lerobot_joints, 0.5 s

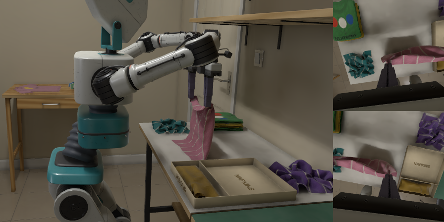R joints 117 22 -95 90 -66 94 -116, 449 -69 235, 2 0 -100, 6 -100 0, 2. L joints 118 36 -98 97 112 -94 61, 449 152 224, 2 -1 -100, -1 -100 0, 2. Torso joints 304. Base. Camera -30 -1318 513, 23 94 -23, 97 -23 5
{"right_j1.pos": 116.8, "right_j2.pos": 22.0, "right_j3.pos": -95.3, "right_j4.pos": 89.9, "right_j5.pos": -66.3, "right_j6.pos": 94.4, "right_j7.pos": -115.5, "right_grip.pos": 2, "left_j1.pos": 117.5, "left_j2.pos": 35.6, "left_j3.pos": -98.2, "left_j4.pos": 97.4, "left_j5.pos": 112.3, "left_j6.pos": -94.4, "left_j7.pos": 60.6, "left_grip.pos": 2, "t1.pos": 303.6, "forward.pos": 0.0, "left.pos": 0.0, "turn_left.pos": 0.0}

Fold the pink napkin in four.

{"right_j1.pos": 112.7, "right_j2.pos": 20.4, "right_j3.pos": -99.0, "right_j4.pos": 85.3, "right_j5.pos": -71.3, "right_j6.pos": 89.5, "right_j7.pos": -120.0, "right_grip.pos": 0, "left_j1.pos": 113.1, "left_j2.pos": 33.1, "left_j3.pos": -101.2, "left_j4.pos": 92.1, "left_j5.pos": 107.0, "left_j6.pos": -89.5, "left_j7.pos": 56.6, "left_grip.pos": 0, "t1.pos": 303.1, "forward.pos": 0.2, "left.pos": 0.0, "turn_left.pos": 0.0}
